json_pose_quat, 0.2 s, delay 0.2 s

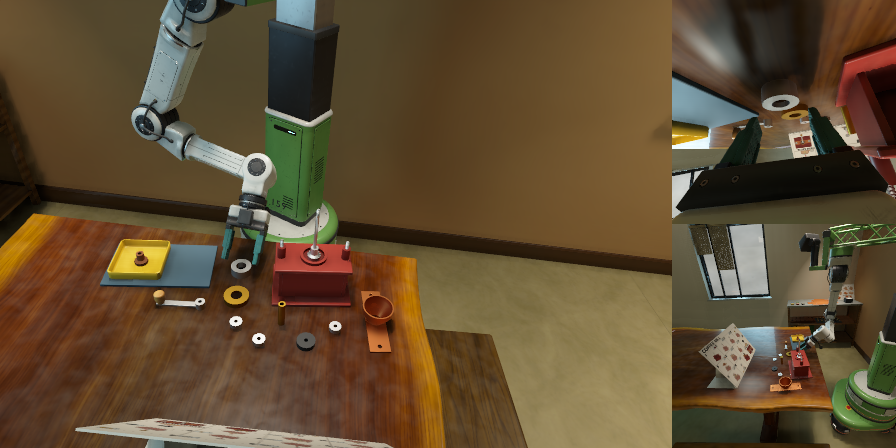R 507 226 52, 66 25 -71, -35 94 0, 66. Base. Camera 1128 753 800, -72 -33 -61, -49 87 11
{"arm": {"position": [0.507, 0.226, 0.052], "rotation": [0.377, -0.165, 0.909, 0.068], "gripper": 0.066}, "base": [0.000, 0.000, 0.000]}

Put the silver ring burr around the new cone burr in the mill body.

{"arm": {"position": [0.506, 0.225, 0.030], "rotation": [0.377, -0.166, 0.909, 0.068], "gripper": 0.043}}
